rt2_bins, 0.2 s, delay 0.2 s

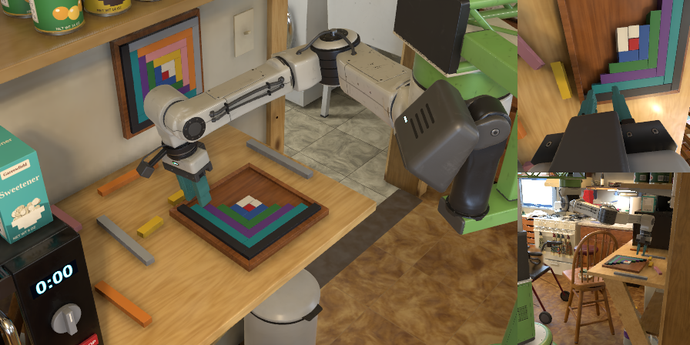R 639 -376 1058, -19 2 -98, -50 86 12, 30. Base. Camera 878 679 1921, -27 -75 -60, -94 34 0

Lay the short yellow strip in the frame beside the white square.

0 153 128 125 126 116 131 172 128 128 128
